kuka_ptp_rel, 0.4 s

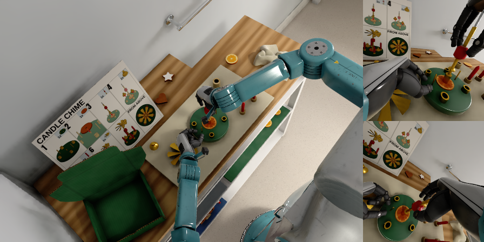R joints 84 16 -92 88 43 -83 90, 556 -54 1002, 1 0 -100, 97 -23 1, 39, tips 15 20 124, 24 73 125, 6 74 125. L joints 42 27 -65 80 28 -18 85, 549 17 891, 9 -80 -60, -99 -10 -1, 6, tips 19 -31 123, 18 -62 124, 6 -44 73. Torso joints 382. Base. Camera 116 329 2027, 40 -24 -88, -69 -72 -12

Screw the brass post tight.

R: PTP_REL {A1 5.52, A2 0.83, A3 3.04, A4 2.18, A5 5.38, A6 -4.23, A7 -2.31}
R: GRIP(38.3)
L: PTP_REL {A1 -6.51, A2 2.48, A3 10.08, A4 9.06, A5 -8.63, A6 -8.77, A7 5.59}
L: GRIP(14.1)
L: SET_index({index_x 0.5, index_y -1.0, index_z -0.2})
L: SET_middle({middle_x 0.0, middle_y 0.0, middle_z 1.4})
SET_base({forward 0.0, left 0.1, turn_left 0.05})
